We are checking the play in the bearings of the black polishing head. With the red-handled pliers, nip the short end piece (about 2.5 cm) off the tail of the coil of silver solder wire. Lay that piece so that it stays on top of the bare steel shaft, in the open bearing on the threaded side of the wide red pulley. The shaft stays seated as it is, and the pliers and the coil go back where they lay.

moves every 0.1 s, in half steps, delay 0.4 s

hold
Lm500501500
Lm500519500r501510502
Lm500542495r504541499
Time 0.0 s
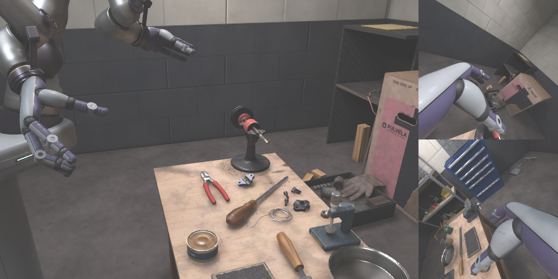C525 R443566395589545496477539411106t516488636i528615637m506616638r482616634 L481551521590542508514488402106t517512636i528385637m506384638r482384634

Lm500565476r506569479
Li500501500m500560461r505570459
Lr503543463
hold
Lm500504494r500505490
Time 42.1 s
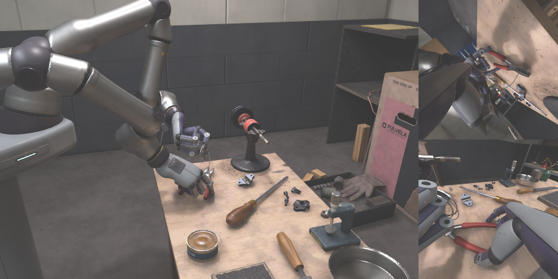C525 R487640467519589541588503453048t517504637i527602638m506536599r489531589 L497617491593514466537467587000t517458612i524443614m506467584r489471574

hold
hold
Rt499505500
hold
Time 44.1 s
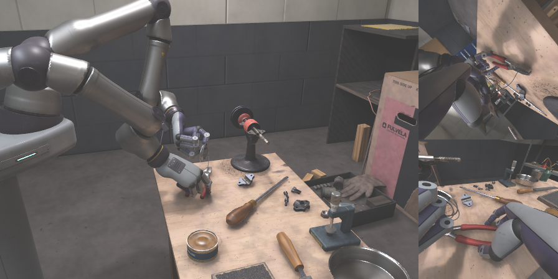C525 R487640467519589542588503453022t517523636i526590639m506532589r489528579 L497617491593514466537467587000t517458613i524443614m506467584r489471574

Rm500500497r500501497
hold
Rt502524494i498476496m500501498r500500499
Rt500509498i499491499m500500501r500500501
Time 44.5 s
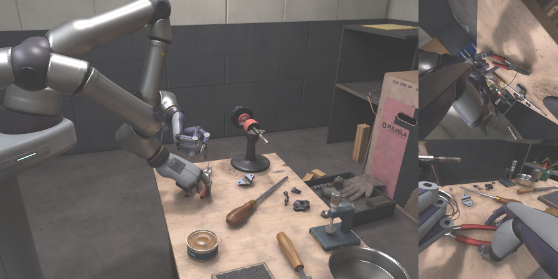C525 R487640467519589542588503453021t518523636i526590639m506531583r489527573 L497617491593514466537467587000t517458613i524443614m505467587r489472577

Rt500499500i500501500
Rt500499500i500501500
Rt500498500i500501500
Rt499498500i500501500
Rt499494500i500504500m500500502r500500502
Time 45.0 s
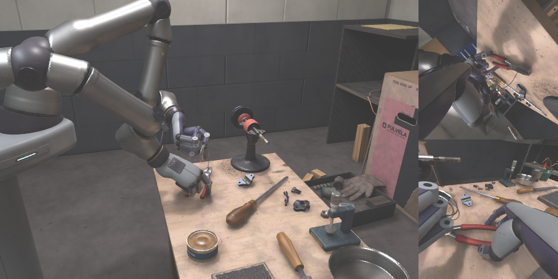C525 R487640467519589542588503453022t518522636i526591639m505531580r489528571 L497617491593514466537467587000t517458613i524443614m505467588r489472578

R500502500t499484500i501510499m500502509r500501509
Rt498482500i501508499m500503510r500501510
Rt498483500i500503500m500503510r500502510
R500500500t498489499i500497500m500503509r500502509
R500486500i499495500m500503507
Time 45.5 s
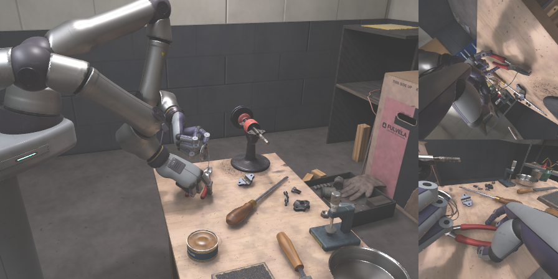C525 R487640467519589541588503453027t518519636i526594639m506531581r489528572 L497617491593514466537467587000t517458613i524443614m505467588r489472578

R497472500500498500500t499498500i500496500m500502505r500501504
R479472500500492500500t500505501
R456486498499486501500t501508501r500500501
R450500498500486500500
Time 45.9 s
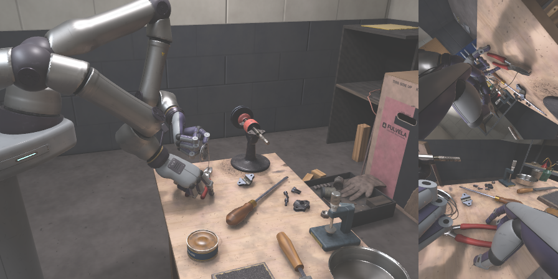C525 R487640467519589541588503453051t516499636i527599638m506535595r489530585 L497617491593514466537467587000t517458613i524443614m505467588r489472578

R457512499500488500500
R479520500
R500522497
R512516495
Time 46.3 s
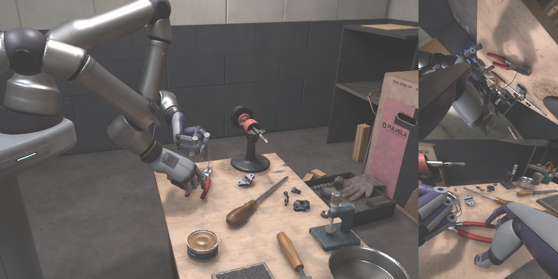C525 R481636467516589542591503459046t516504637i527596638m505536598r489531588 L497617491593514465537467587000t517458613i524443614m506467588r489472578

R519506493
R522502493
R525500493
R525500493
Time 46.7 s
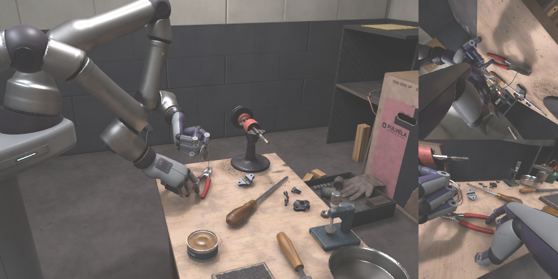C525 R478640466514589543593503463044t517506637i527596638m506536598r489531588 L497617491593514466537467587000t517458613i524443614m506467588r489472578

R525500493
R524500495
R521500495
R514500496
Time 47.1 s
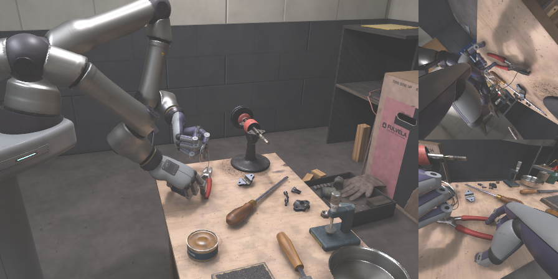C525 R483640465514589543593503463044t517506637i527595638m505536598r489531588 L497617491593514466537467587000t517458613i524443614m505467588r489472578

hold
hold
R500500500
hold
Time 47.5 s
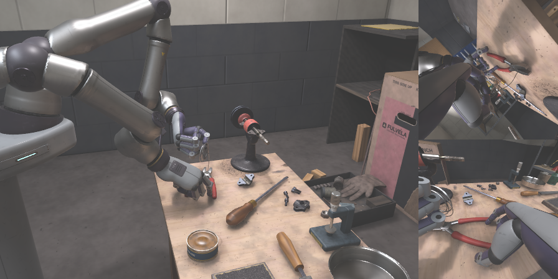C525 R487640464514589543593503463044t517506637i527595638m505536598r489531588 L497617491593514466537467587000t517458613i524443614m506467588r489472578

L500490503
L500480506
L502472510
L504468517
L509464529
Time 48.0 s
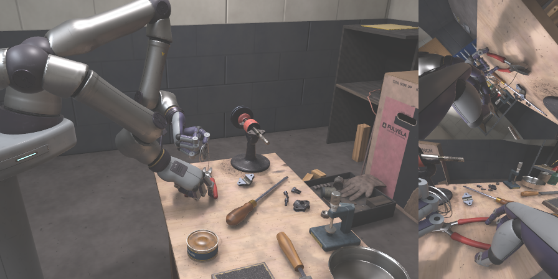C525 R488640464514589543593503463044t517506637i527595638m506536598r489531588 L497617491593514466537467587000t517458613i524443614m505467588r489472578

L510462539
L512464540
L510472533
L505484518
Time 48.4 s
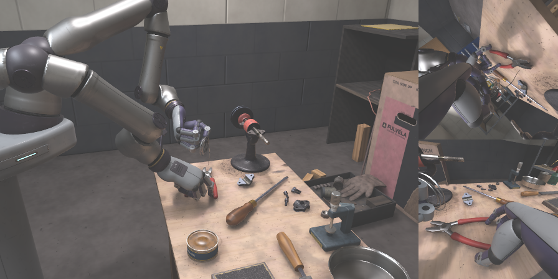C525 R488640464514589543593503463044t517506637i527595638m506536598r489531588 L497612493593514465537467587000t517458613i524443614m505467588r489472578

hold
L500498500
hold
Rt500502500i500498500
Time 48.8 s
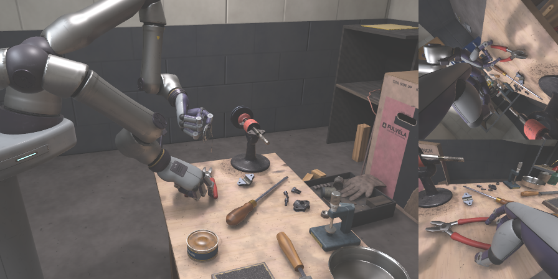C525 R488640464514589543593503463044t517506637i527595638m506536598r489531588 L499605500593514466537467587000t517458613i524443614m505467588r489472578

R497500500t500505500i500495500 L504502496497500506500
R496500502501502501500t500505500 L509502490496500513500
R496500502501504501500t500505500i500495500 L516504482494502522500
R494500500t500505500i500495500 L521506476492502530500
R493500502500502500500i500495500 L525506472492502536500
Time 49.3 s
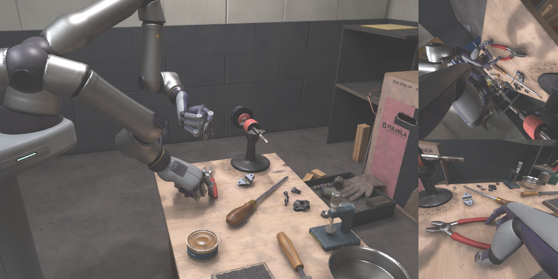C525 R488640464514589543593503463042t517507637i526595638m506536598r489531588 L499603502593515466537468587000t517458613i524443614m505467588r489472578

R494500503499504501500t500504500i500495500 L524506470495500536500
R494500503499504501500t500503500i500495500 L525506469496498537500
R496500502t500503500i500495500 L527506467498498538500
R494500500500502500500t500503500i500495500 L528508469499496537500
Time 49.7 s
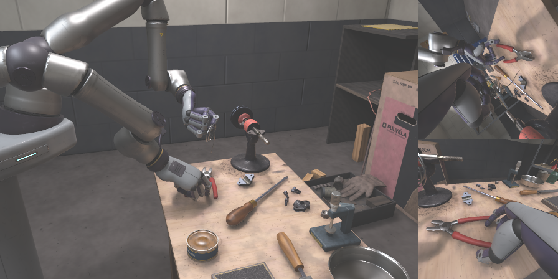C525 R486640464515589543592504461033t517513637i526588638m506536598r489531588 L503605497588529463543480588000t517458613i524443614m505467588r489472578

R494500500501504501500t500504500i500495500 L529508467499494537500
R496500502500504500500t499504500i499495500 L528508466499492537500
R496500502500504500500t500504500i500495500 L528508466502490537500
R494500503t500504500i500495500 L529508467503488535500
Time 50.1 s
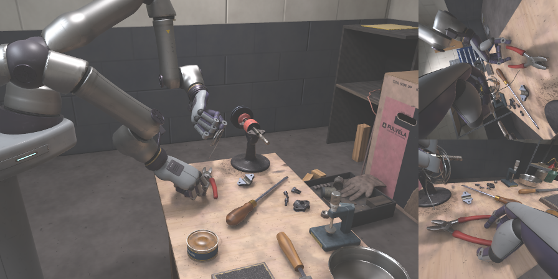C525 R485640464515589543591504459026t517516637i525582638m506536598r489531588 L508607491577552463546495589000t517458613i524443614m505467588r489472578

R493500502499502501500t500504500i500495500 L529508465503486535500
R493500502499504501500t500504500i500495500 L529510465505484534500
R494500503501504501500t500504500i500495500 L529510465506482532500
R496500502501504501500t500504500i500495500 L529510465506480532500
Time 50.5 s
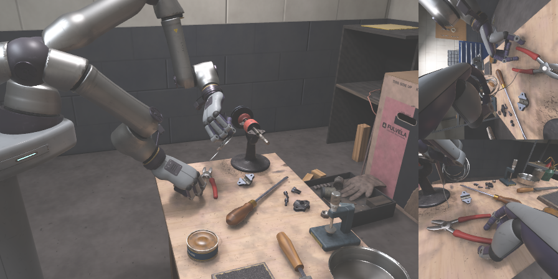C525 R484640465516589543590505456019t517521637i525576638m506536598r489531588 L514610484562571468540506592000t518458613i524443614m505467588r489472578

R494500500t500504500i500495500 L531510463506480529500
R493500502500502500500t499504500i499495500 L532510462507478528500
R496500502500502500500t499505500i499495500 L532512462507474528500
R497500500t500505500i500495500 L531512463507472525500
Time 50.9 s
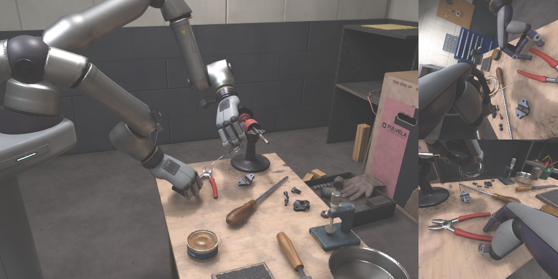C525 R483640465516589542589506454011t517525637i524570638m506536598r489531588 L520613476546586477526511596000t518458613i524443614m505467588r489472578

R497502500500502500500t500505500i500494500 L531512463505472524500
R500502500t500505500i500499500 L531512463505470521500
Rt500505500 L531512463504468520500
R500502500t500505500 L531512463504468517500
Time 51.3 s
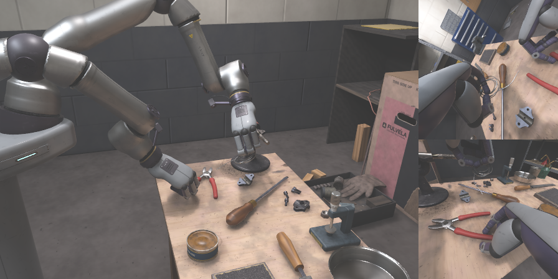C525 R482640466517589542588506453005t517529637i524565638m505536598r489531588 L525616470531594487509510599000t518458613i524443614m506467588r489472578

Rt500504499i500494498 L531514463504466517500t500499500i500504497m500501499r500500499
Rt501513496i499484494m500499497r500499497 L529512465502466515500m500501498r500500498
R501502499t502524490i498473487m500498495r500498495 L529514465501466511500t500498499m500501497r500500497
R498502490t503533485i497468482m500498495 L529522465499466510500m500500497r500500497
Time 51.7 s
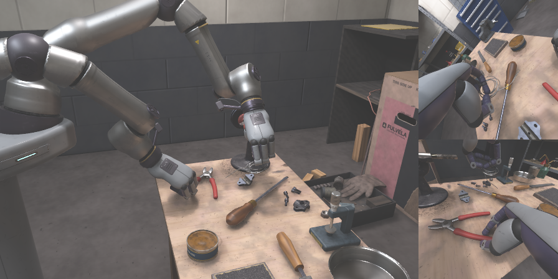C525 R482640466517589542587506452000t517534637i523562638m506536598r489531588 L532619461514599497482505598000t518458613i524443614m505467588r489472578

R496500480500502500500m500498495r500499495 L528534466498466509500m500500497r500500497
R496500475m500498495r500499495 L525552472497476506500
R496502472499502501500t505529488i498471484m500498495r500499495 L520566478499488501500
R496502472499502501500t504523491i498476488m500498495r500499495 L512570484r500500501
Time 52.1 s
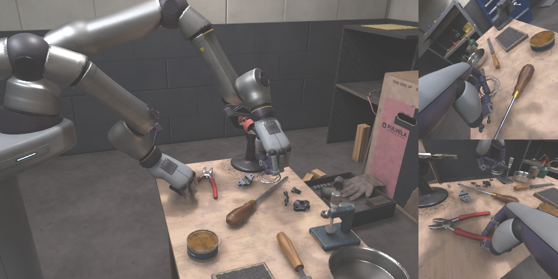C525 R482640465517589542587506452000t517537636i523558637m505535595r489529585 L538622453504600501458500591000t517458613i524443614m506468585r489471575

R493502472499504501500t505526490i498473486m500498495r500499495 L509558490m500500501
R494502473t506529488i498470483r500499495 L508544494
R496502472500502500500t506531487i497469482m500498495r500500495 L504532496
R494502473501502501500 L501526499
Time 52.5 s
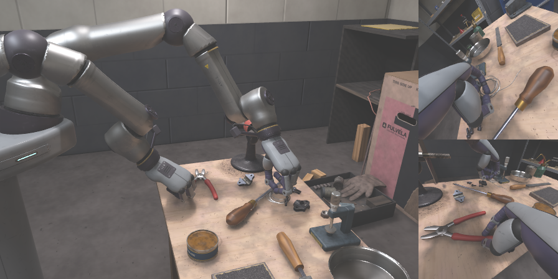C525 R481640460517589542587506451000t515538636i523558638m506535593r489528579 L542634448499600500445499583000t517458613i524443614m505467583r489471573

R495502476m500498495r500501497 L501522501
R496502483499502501500 L501516501t500499500i500501499
Lt500501500i500499500
Lt500502500
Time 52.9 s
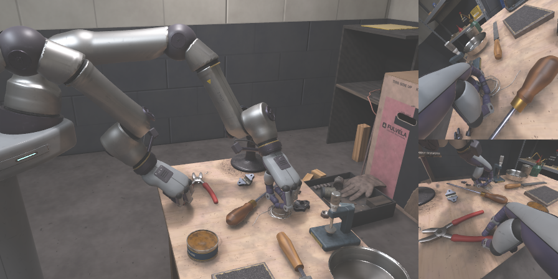C525 R480640454518589542586507449000t515538636i523557638m505534591r489527573 L543643446500600500445500583000t517458613i524443614m506467584r489471574

Lt500503500i500498500
Rt508531487m500499495 Lt500503500i500497500
Lt500505500i501492500m500499504r500500504
Lt500508501i501489500m500498509r500499509
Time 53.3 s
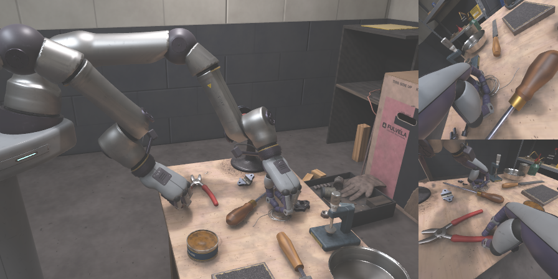C525 R480640452517589542585508448000t514538636i523557638m505534591r489528571 L544646447500600500445500583000t517459613i524443614m506467584r489471574

Rm500499495 Lm500497510r500498510
Lt500503500m500498509r500498509
Rm500499495 L500498500m500498506
Ri498469481m500499495 L500484500m500499504r500500503
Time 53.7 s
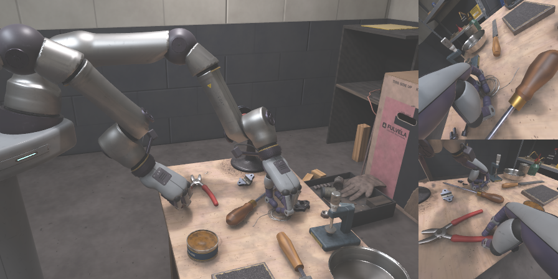C525 R479640452517589542585507448000t515538636i523557638m505534588r489528571 L544646447500600500445500583000t517464613i524437614m505467586r489472576

L500468500r500500502
Rt509531486m500499496 L500460500
L499462499
L499476499
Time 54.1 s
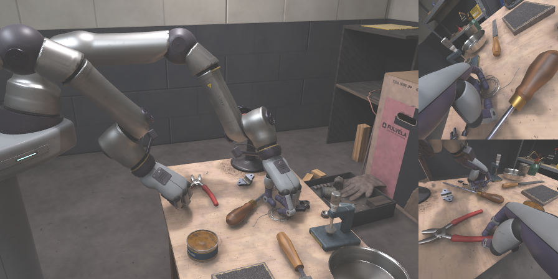C525 R480640452517589542585507448000t514538636i523557638m505533583r489528571 L544646447500600500445500583004t517468613i525430614m506464597r489470586

hold
L500500500
hold
hold
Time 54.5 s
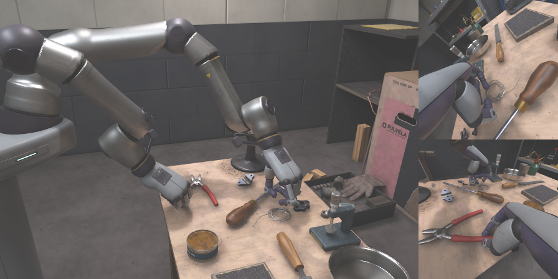C525 R479640452517589542585508448000t515538636i523557638m506532579r489528571 L544638447500600500445500583005t517468613i525430614m505464598r489470588

L496482504
L489464512
L477452525497498500500t500498499i500502499m500500499r500500499
Rt510530487 L465450539494496503500t500498500i500501500m500500501r500499500
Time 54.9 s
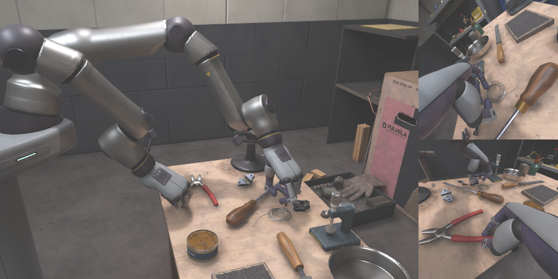C525 R479640452517589541585507448000t515538636i523557638m505532579r489528571 L544637447500600500445500583005t517468613i525430614m505464598r489470588

L453466552492494503500t500498499i500502499m500500499r500500499
L442488561489494503500t500499500i500500501m500500501r500500501
L437502567490490502500i500500501
L438504568493488502500i500499500
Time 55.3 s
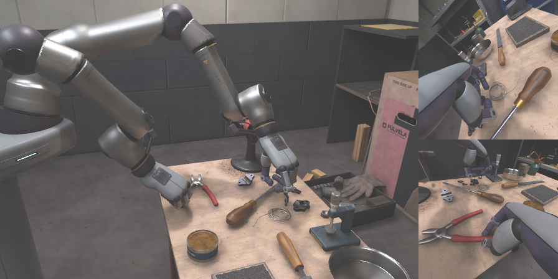C525 R479640452517589542585508448000t515538636i523557638m505532579r489528571 L540629450500600499444501583003t517467613i525431614m506464598r489470588

L438504565496488502500
L438504565499486501500i500500499
Rt511531487i498468481 L440504564503484500500
L440504564506482500500
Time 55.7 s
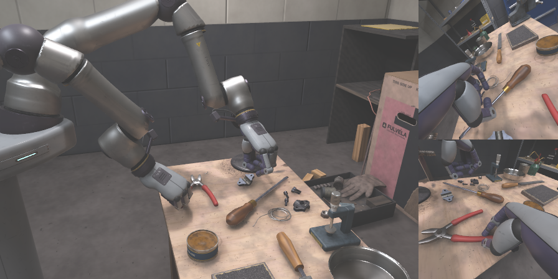C525 R479640452517589542585508448000t515538636i523557638m506532579r489528571 L528626463499600491439507579002t517466612i525431615m506464599r489469588

L439504561509482502500
L439506561511484502500
L446516557511486502500
L453528549510490504500
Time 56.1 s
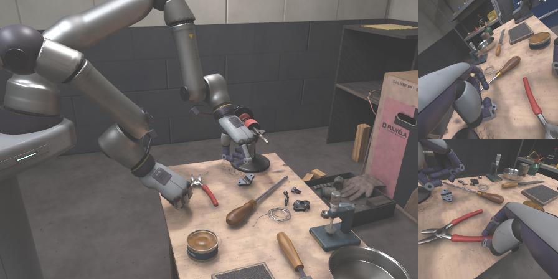C525 R479640452517589542585508448000t515538636i523557638m506532579r489528571 L516627476501599490431508572002t517466612i525431614m506464599r489470588

L461540540507494504500
L469546531504496501500
L479542524
L485534516501500501500
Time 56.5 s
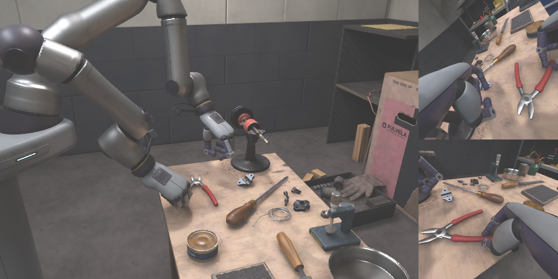C525 R479640452517589541585508448000t515538636i523557638m505532579r489528571 L504629489501600496423504563002t517466612i525431614m506464599r489470588

L493518507
L499506501
Rt512531486
L500500500
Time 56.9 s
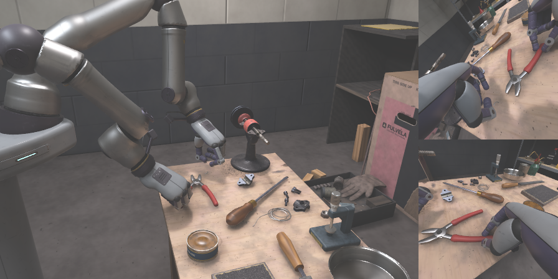C525 R479640452517589541585507448000t515538636i523557638m505532579r489528571 L496638497500600500421500561002t517466612i525431614m506464599r489470588

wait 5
L500514500500498500500
L499526499500496500500
L499526499
L500522500
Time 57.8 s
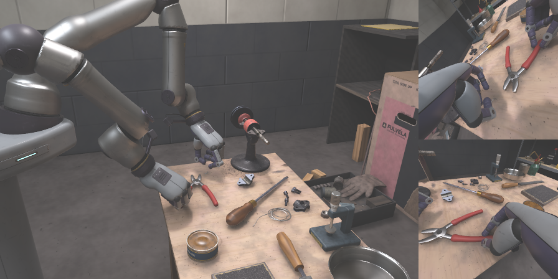C525 R479640452517589541585507448000t515538636i523557638m505532579r489528571 L495640497500600500421500561002t517466612i525431614m506464599r489470588

L499520501
L500516500
L500510500
Li500500501
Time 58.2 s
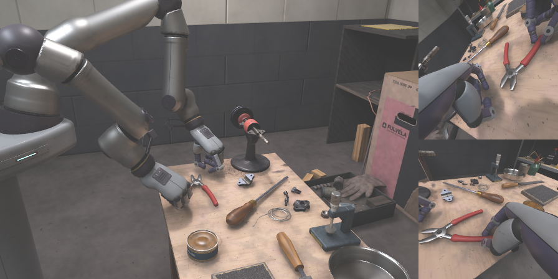C525 R479640452517589541585507448000t515538636i523557638m506532579r489528571 L495644497500600500420500560002t517466612i525431614m506464599r489470588

Rt513530487i498467480 Lt500501501
Li500499502
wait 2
L500504503t500498501i500501502
Lt500496500i500504501
Lt500496500
Lt500496500i500504501
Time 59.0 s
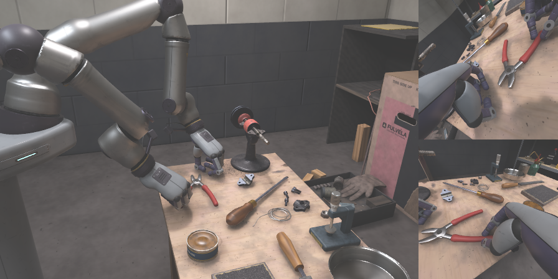C525 R479640452517589541585507448000t516538636i523557638m506532579r489528571 L495647497500600500420500560001t517466612i525432613m505464599r489470588

Li500504501
Li500504501
Lt500498500i500504501
Lt500497500i500504501
Lt500496500i500504501
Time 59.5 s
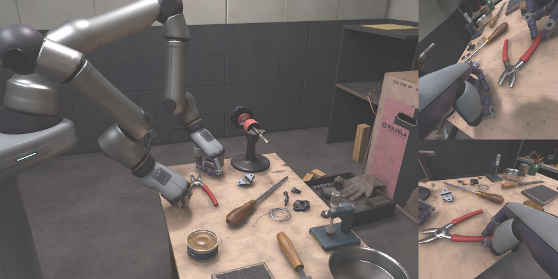C525 R479640452517589541585507448000t516538636i523557638m506532579r489528571 L496647498500600500420500560000t517462612i524437613m506464599r489470588

hold
Lt500497500
Rt514531486 Lt500497500i500499501
Lt500500499i500501499m500500499r500500499
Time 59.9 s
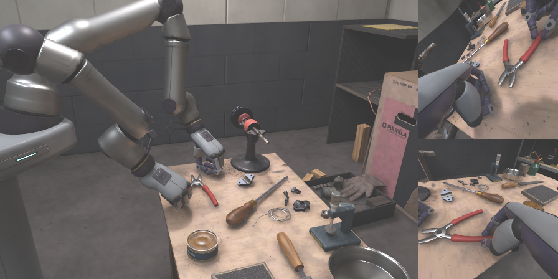C525 R479640452517589541585507448000t516538636i523557638m506532579r489528571 L496647498500600500420500559000t517459612i524442613m505464599r489470588

Lt501499498i500503498m500502495r500501495
Lm500502495
Lm500502495r500501495
Lt500498500i500502500m500502495r500501495
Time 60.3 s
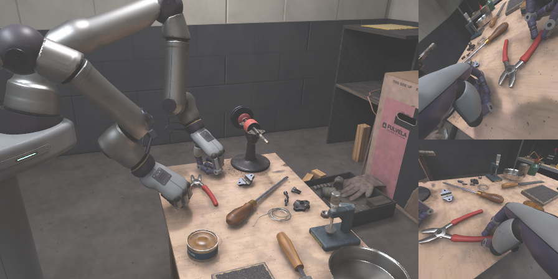C525 R479640452517589541585507448000t516538636i523557638m506532579r489528571 L496647498500600500420500559000t517457613i523444614m505464599r489470588

Lm500502495r500501495
Lm500502495r500501495
L499496499m500501495r500501495
L499488499i500502499m500501495r500501495
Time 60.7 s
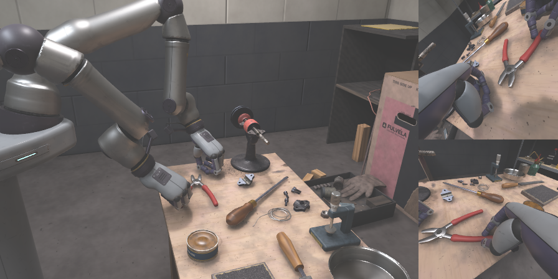C525 R479640452517589541585507448000t516538636i523557638m505532579r489528571 L496647498500600500420500560000t518457611i523445612m506466594r489470584

L500482500r500500496
L500478500t501497499m500500497r500500497
L500474500m500499497r500499498
L500474500
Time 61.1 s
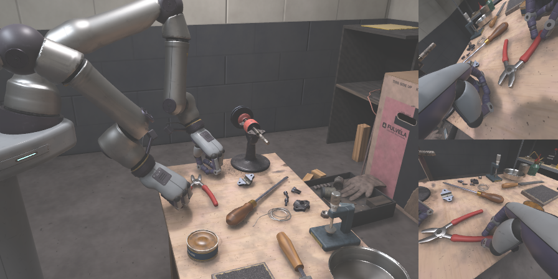C525 R479640452517589541585507448000t516538636i523557638m505532579r489528571 L496647498500600500420500560000t517457612i523446613m505468588r489471578

L500484500i500503499
hold
hold
Li500503498
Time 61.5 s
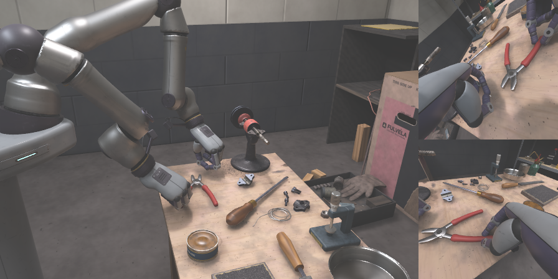C525 R479640452517589541585507448000t516538636i523557638m506532579r489528571 L495642498500600500420500560000t517457612i523446613m506468583r489472573

L500498500500498500500
L501492501500492500500
L503486500501486499500
L503478500501478499500
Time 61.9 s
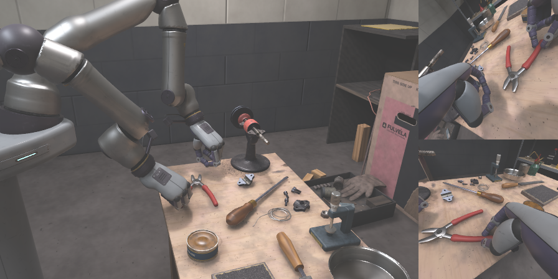C525 R479640452517589541585507448000t516538636i523557638m506532579r489528571 L495640498500600500420500560000t517457612i523446614m505468582r489471572

L501472499501470499500
L500468500501466499500
L503464500501464496500
L503466500503464497500
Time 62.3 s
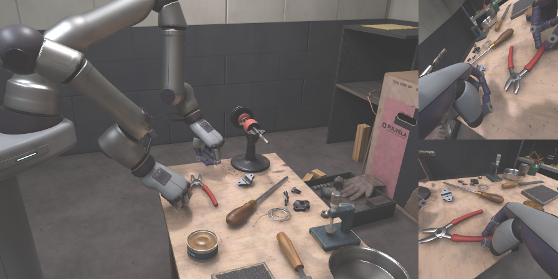C525 R479640452517589541585507448000t516538636i523557638m505532579r489528571 L496638498500600500416500555000t517457612i523446614m505468582r489471572

Rt515531486i498466479 L503466500503464497500
L503468500501466499500
L506470500501466499500
L510472501503464497500
